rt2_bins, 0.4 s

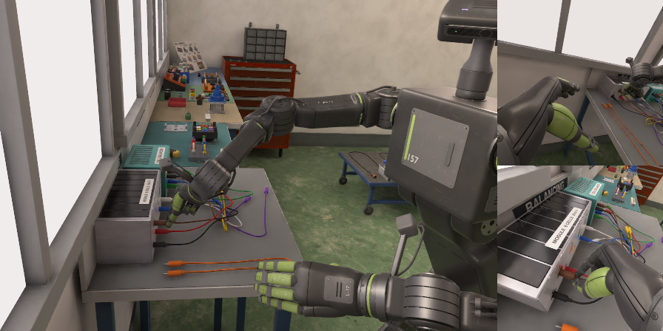R 644 -261 84, 43 -12 -90, -26 -97 1, 0, tips 14 40 124, 16 55 126, 7 45 63, -10 43 56, -22 41 51. L 525 163 191, -2 -85 -53, -96 17 -24, 96, tips 15 12 123, 21 -106 124, 4 -106 125, -13 -107 122, -28 -104 102. Base. Camera 833 654 602, -37 -86 -36, -92 38 6

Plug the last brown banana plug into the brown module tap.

0 115 127 140 128 130 118 249 125 100 138 123 157 139 128 126 135 128 126 133 127 126 132 129 128 127 128 128 128 0 128 128 128 128 128 128 128 128 128 128 128 128 128 128 128 129 128 128
